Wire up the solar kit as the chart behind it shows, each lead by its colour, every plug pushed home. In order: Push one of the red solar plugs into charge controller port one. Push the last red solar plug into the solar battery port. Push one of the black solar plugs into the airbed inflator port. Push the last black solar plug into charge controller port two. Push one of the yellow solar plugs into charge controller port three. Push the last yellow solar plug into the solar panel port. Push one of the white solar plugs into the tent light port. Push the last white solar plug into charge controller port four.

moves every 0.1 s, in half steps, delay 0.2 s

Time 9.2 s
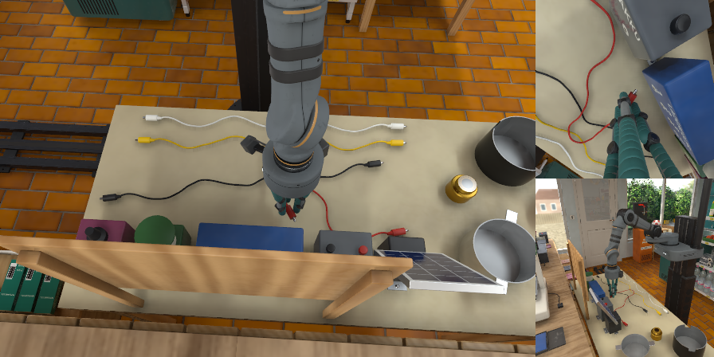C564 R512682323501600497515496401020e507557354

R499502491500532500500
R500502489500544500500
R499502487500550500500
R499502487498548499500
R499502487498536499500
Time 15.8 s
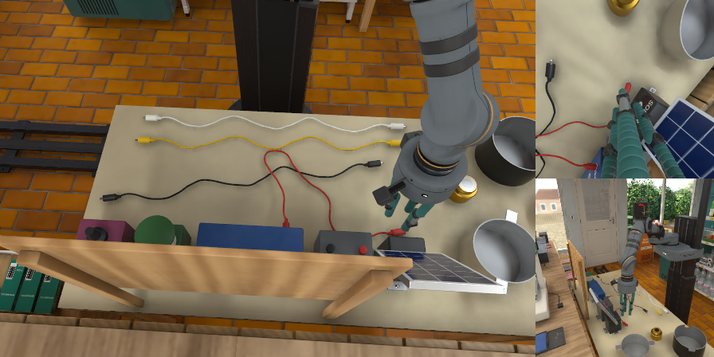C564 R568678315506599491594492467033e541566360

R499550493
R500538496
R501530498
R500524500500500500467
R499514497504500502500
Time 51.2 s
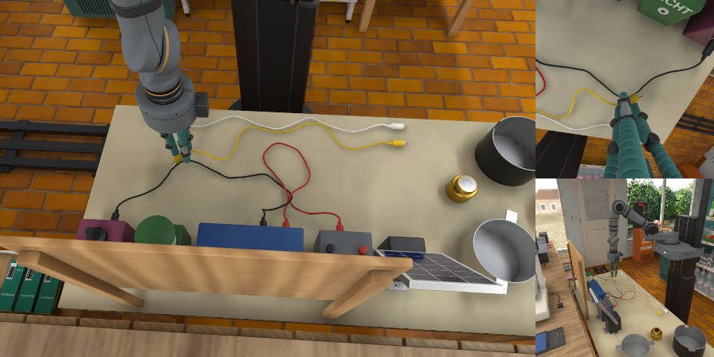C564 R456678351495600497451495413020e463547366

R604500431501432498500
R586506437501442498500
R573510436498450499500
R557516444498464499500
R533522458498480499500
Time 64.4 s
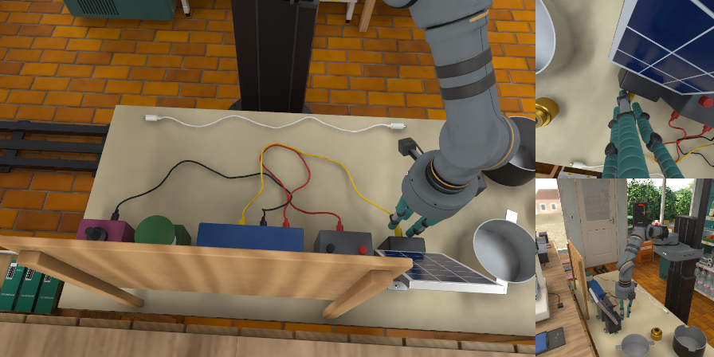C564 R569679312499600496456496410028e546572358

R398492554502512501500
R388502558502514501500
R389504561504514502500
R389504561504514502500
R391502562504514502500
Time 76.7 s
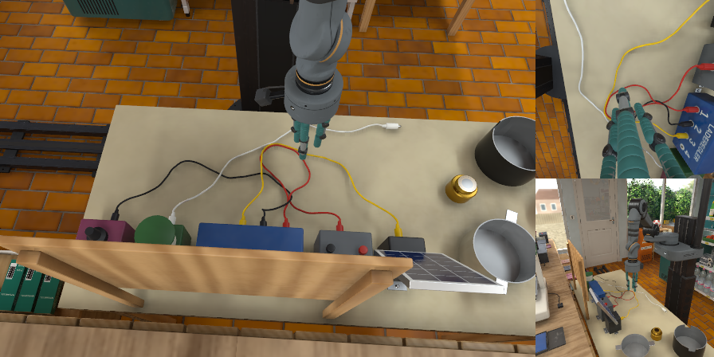C564 R525675357502600497569496428036e517544371

R620500556501482498500
R617500557503482499500
R614502554503484499500
R605502550501486498500
R577500538501490498500e565500532
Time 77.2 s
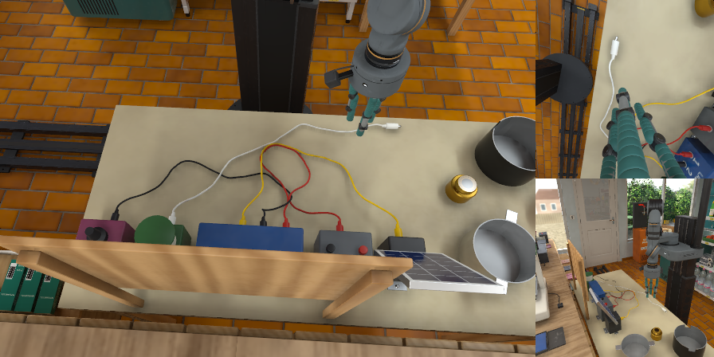C564 R557676373503600499581497442036e545545382

R548500525e541498520
R524500510501498498500e516500509
Re499500502
hold
hold
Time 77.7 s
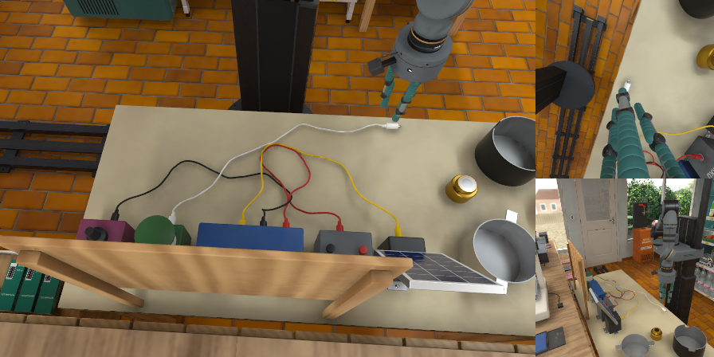C564 R575677381504600500585497448036e560546390

R500520500
R500540500
R498554499
R501558498
R500550500
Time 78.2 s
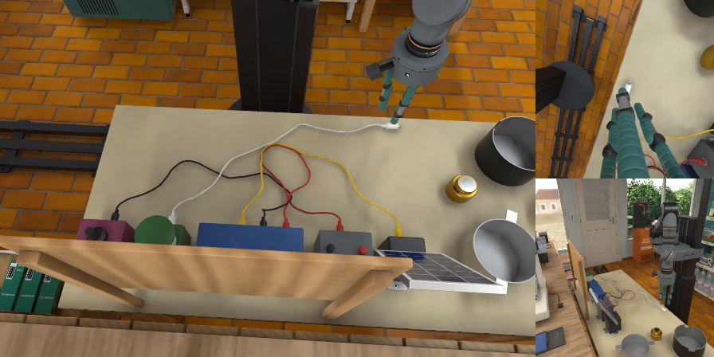C564 R575681382504600500585497448036e560550389

R500534500500498500464
R501518498
R502506496498498499500
hold
R501500498500496500500
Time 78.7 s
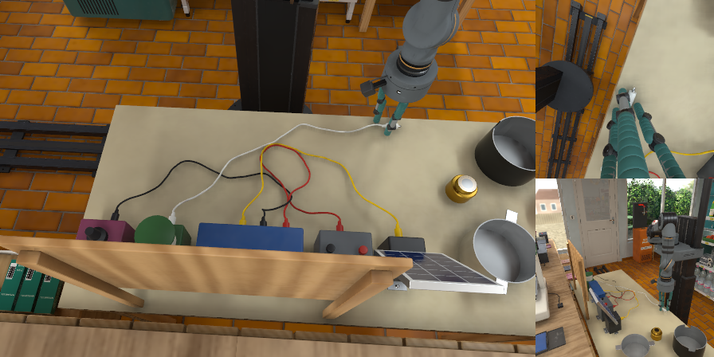C564 R575692381503600500586497449032e561561388

R501500498500488500500
R501500498500482500500
hold
R500500500500496500500
hold
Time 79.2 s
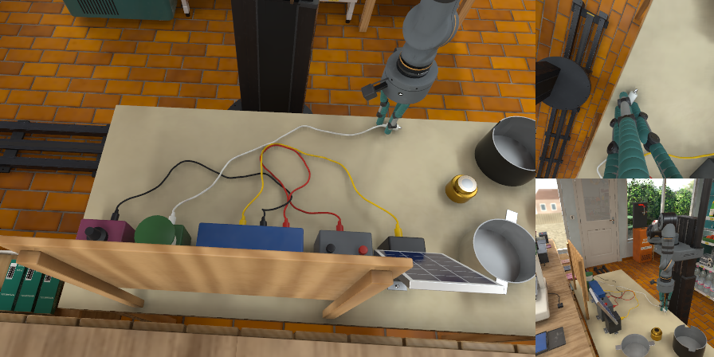C564 R575692381504600500590497457019e561561387

hold
R494486498
R487468494
R473444486500506500500
R456432477500514500500
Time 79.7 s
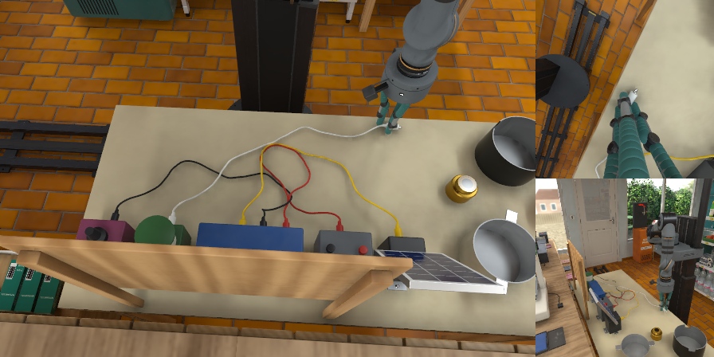C564 R575691381504600500591496458019e561560387

R431446464500520500500
R408468452499524502500
R396486444502528501500
R390498442502532501500
R390502442500534500500
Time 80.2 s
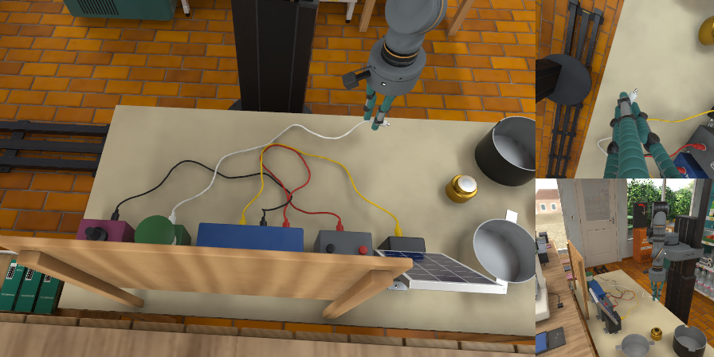C564 R560678373504600499584496446019e546547383

R390500442497534501500
R392500443499534502500
R392502443499534502500
R390502442499536502500
R390502442499536502500
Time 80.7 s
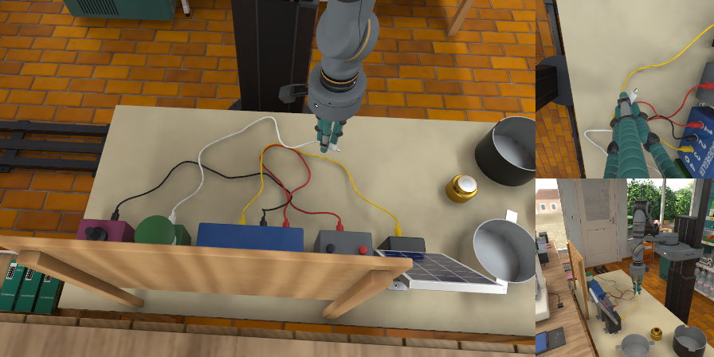C564 R528677355504600498561496421019e515546369

R392502443499534502500
R392502443497532501500
R392500443497530501500
R392500443499528502500
R401508442499522502500
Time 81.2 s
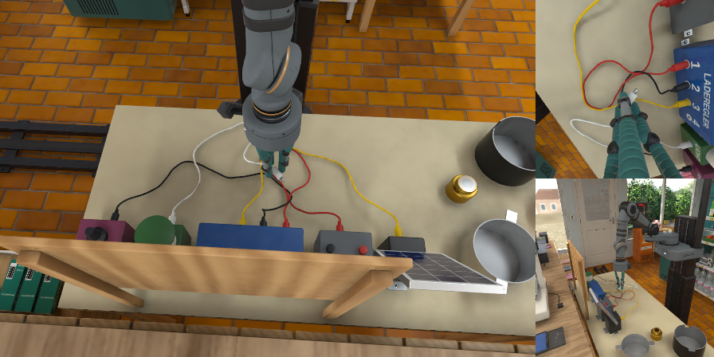C564 R502677341503600497535496407019e496548363

R420516444499518502500
R452522455497510501500
R479522469497504501500
R496514483
hold
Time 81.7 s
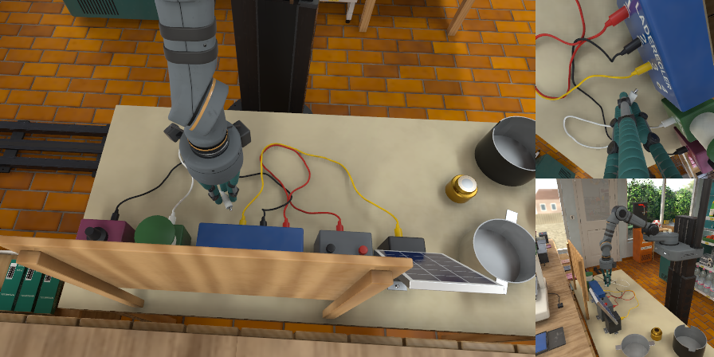C564 R478680327502600497517497401019e479555358

hold
hold
hold
R500502496500510500500
R499502493500524500500
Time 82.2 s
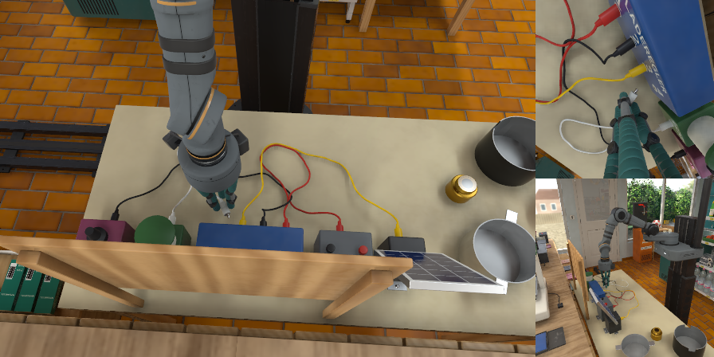C564 R478682325502600496517496401019e479557357

R500504489500540500500
R499504487500552500500
R499504487500554500500
R499502487500546500500
R498502484500526500500
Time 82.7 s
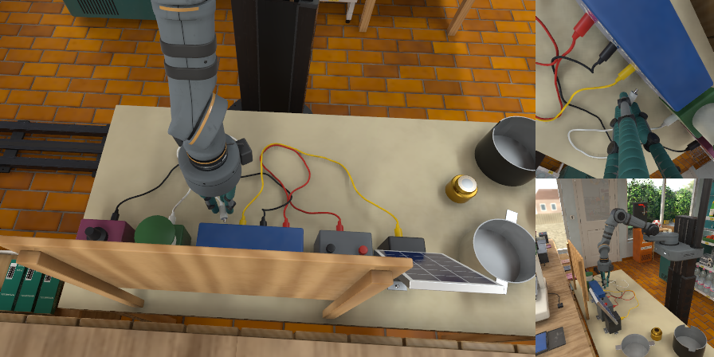C564 R477683323501600496489496401019e480558356

R500500480500510500500
R498500475
R499500471
R498500469
R498500464
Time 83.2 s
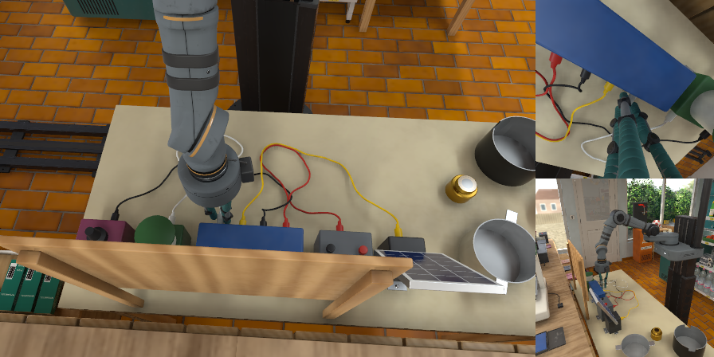C564 R477683318500600496466497406019e481560354

R497500466
hold
R500498485
R500498496
R500498500
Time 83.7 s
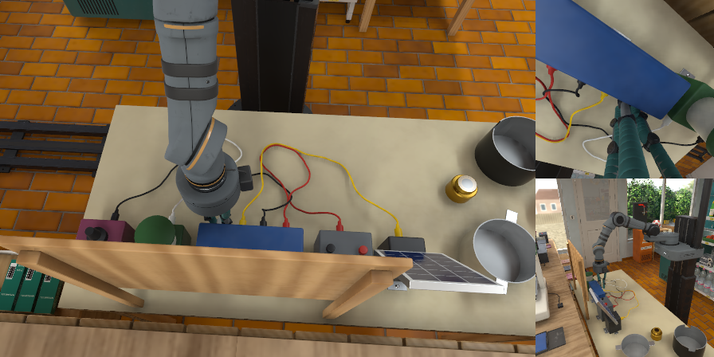C564 R477683316500600499466499406019e481563353

R500498504
hold
hold
R500498504500500500510
R500498504500500500508
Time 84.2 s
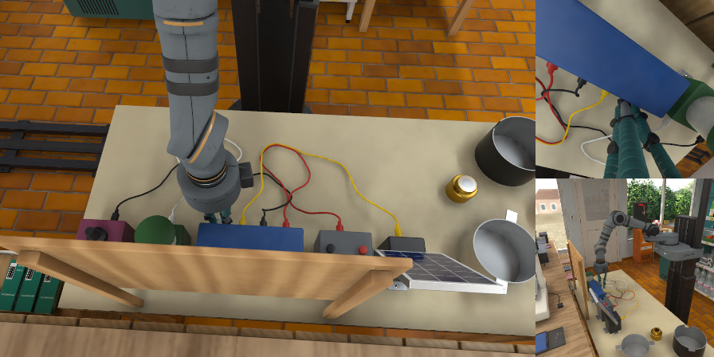C564 R477683316500600495467496406019e481561354

hold
hold
hold
hold
R501498503500512500500
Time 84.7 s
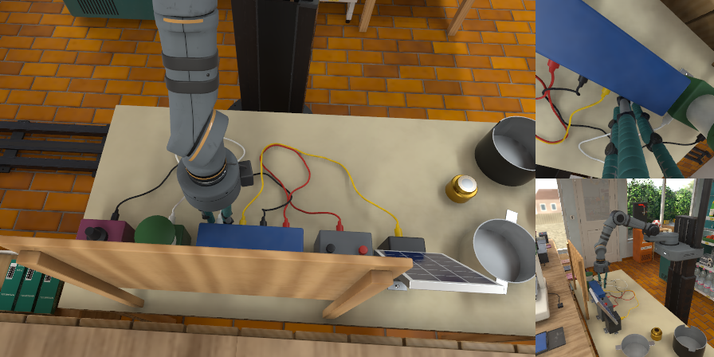C564 R477683317500600495467496406027e481561354

R503494503500522500500
R505482504500518500500
R502466505
R499446513
R500430526502500501540
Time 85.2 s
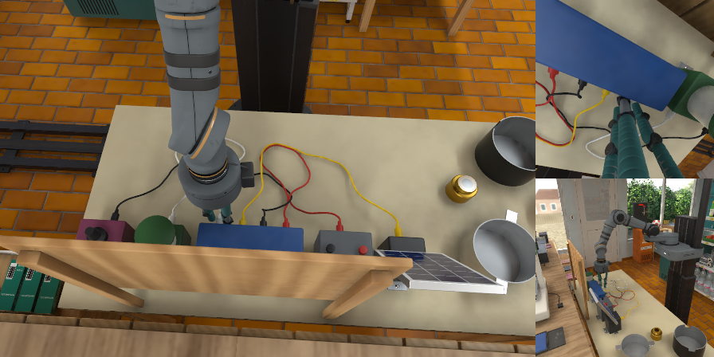C564 R478681317499600496457496410027e481559354

R503418549502500501540
R504414571503500499540
R503414584503500499540
R502416586503500499540
R504420582503498499540
